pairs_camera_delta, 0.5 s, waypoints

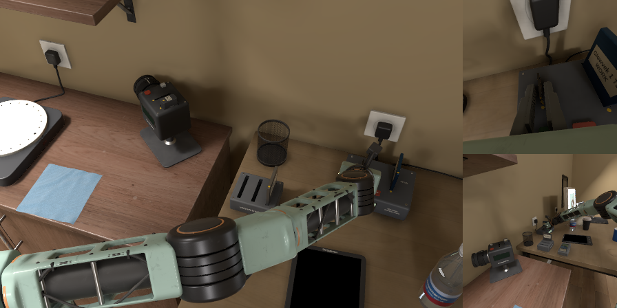R 322 32 1123, 32 -21 92, 93 28 -26, 13. Camera 912, -1 -67 -74

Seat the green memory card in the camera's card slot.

position x=-7 y=-34 z=-38 rotation rx=-0.8 ry=-0.8 rz=-1.2 grip=+40
